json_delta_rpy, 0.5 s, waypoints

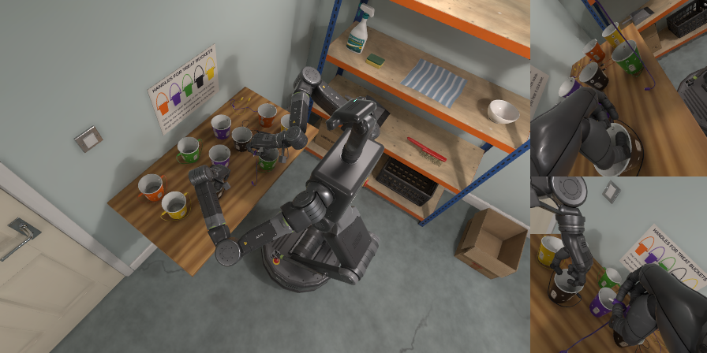R 351 117 1100, 29 11 -95, 89 33 31, 0, tips 18 36 106, 19 54 108, 6 45 62, -10 43 56, -22 42 51. L 412 254 963, -5 -1 -100, -17 99 0, 12, tips 17 -28 106, 17 -66 108, 7 -43 74, -10 -40 66, -21 -39 60. Base. Camera -79 730 2143, 26 -45 -85, -80 -60 7

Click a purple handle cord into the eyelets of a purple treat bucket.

{"right": {"position": {"x": -0.4, "y": 0.3, "z": -6.0}, "thumb": {"thumb_x": 1.0, "thumb_y": 12.0, "thumb_z": -5.2}, "index": {"index_x": 2.8, "index_y": -14.0, "index_z": -10.9}, "middle": {"middle_x": 0.0, "middle_y": 0.1, "middle_z": 0.9}, "ring": {"ring_x": -0.2, "ring_y": -0.7, "ring_z": 0.7}, "little": {"little_x": 0.3, "little_y": 0.0, "little_z": 0.0}}, "left": {"position": {"x": -0.4, "y": 0.0, "z": 0.2}, "rotation": {"roll": 0.0, "pitch": -0.2, "yaw": -0.5}, "index": {"index_x": 0.1, "index_y": -0.6, "index_z": -0.1}, "middle": {"middle_x": 0.0, "middle_y": -0.4, "middle_z": -0.2}, "ring": {"ring_x": -0.1, "ring_y": 0.0, "ring_z": -1.1}, "little": {"little_x": 0.2, "little_y": 0.0, "little_z": 0.0}}, "base": {"forward": -0.3, "left": 0.2, "turn_left": 0.0}}
